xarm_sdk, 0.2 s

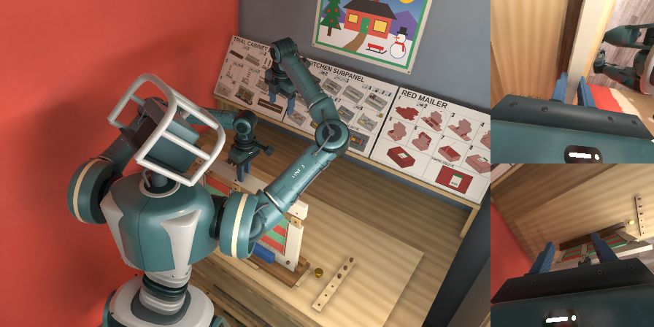R 482 -221 524, 23 -1 -97, -54 -83 -12, 69. L 340 -137 318, 0 0 -100, -92 40 0, 20. Base. Camera -657 -390 1154, 77 19 -61, 26 -96 3
right.set_servo_cartesian([482.4, -220.6, 523.7, -172.9, -11.4, -34.2])
right.set_gripper_position(536)
left.set_servo_cartesian([340.2, -137.2, 318.1, 180.0, 0.1, -113.5])
left.set_gripper_position(153)
base.move(0.0, 0.0, 0.0)

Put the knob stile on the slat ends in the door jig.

right.set_servo_cartesian([482.5, -220.4, 523.8, -172.9, -11.5, -34.2])
left.set_servo_cartesian([334.9, -134.3, 311.7, 179.8, 0.1, -113.6])
left.set_gripper_position(0)
base.move(0.1, -0.1, 0.0)
